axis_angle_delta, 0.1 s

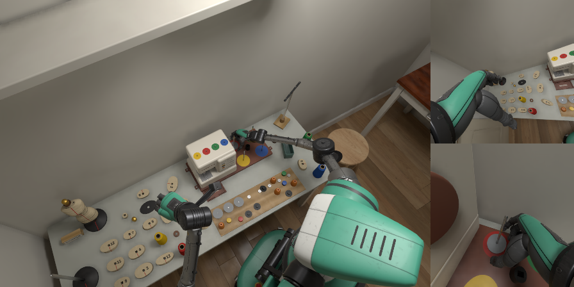R 639 -356 46, 19 36 -91, 89 -45 1, 48, tips 15 2 124, 15 86 125, 6 43 74, -10 40 65, -22 40 56. L 463 206 617, 0 0 -100, -100 0 0, 96, tips 15 12 123, 21 -106 124, 4 -106 125, -13 -107 122, -28 -104 102. Base. Camera 195 312 1507, 32 -36 -88, -79 -62 -4

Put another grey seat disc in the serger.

right position: -0.3 -0.5 3.7; rotation: 0.13 -0.26 0.96 0.3; gripper: 4.3; thumb: 0.0 0.4 0.0; index: 0.0 0.0 0.0; middle: 0.0 0.0 0.0; ring: 0.0 0.0 0.2; little: 0.1 0.0 0.1
left position: -0.1 0.0 0.0
base: 0.0 0.0 0.0
